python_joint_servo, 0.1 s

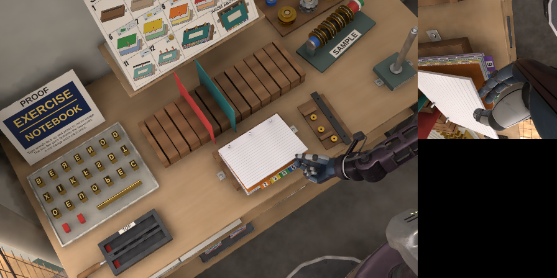R joints 62 68 -110 132 -10 -38 -91, 419 -138 96, 87 49 -2, -8 8 -99, 15, tips 12 26 104, 20 54 105, 6 53 105, -8 34 53, -18 32 48. Torso joints 689. Base. Camera 140 264 1413, 34 -18 -92, -64 -76 -9
arm.servo_j([1.086, 1.186, -1.928, 2.308, -0.179, -0.659, -1.594])
arm.gripper.move(0.015)
arm.move_thumb(0.012, 0.026, 0.104)
arm.move_index(0.020, 0.054, 0.105)
arm.move_middle(0.006, 0.053, 0.105)
arm.move_ring(-0.008, 0.034, 0.053)
arm.move_little(-0.018, 0.032, 0.048)
torso.move(0.689)
base.move(0.000, 0.000, 0.000)

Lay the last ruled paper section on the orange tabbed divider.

arm.servo_j([1.089, 1.225, -1.934, 2.378, -0.176, -0.689, -1.614])
arm.gripper.move(0.014)
arm.move_thumb(0.012, 0.026, 0.105)
arm.move_index(0.020, 0.053, 0.105)
arm.move_middle(0.005, 0.052, 0.105)
arm.move_ring(-0.008, 0.034, 0.054)
arm.move_little(-0.017, 0.032, 0.049)
